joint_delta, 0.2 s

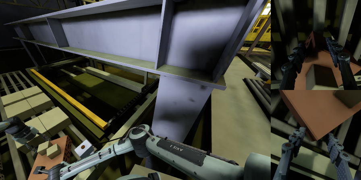R joints 51 -21 -110 64 28 -51 51, 388 355 253, 34 44 -83, 85 -51 8, 49. L joints 62 51 -96 36 -67 63 37, 561 539 254, -1 -17 -99, 86 -51 8, 49. Torso joints 22. Camera 158 -14 902, 82 -15 -55, -17 -98 0

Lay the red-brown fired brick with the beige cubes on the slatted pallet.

R492497503484457519523496 L493492507486515525478497 T501
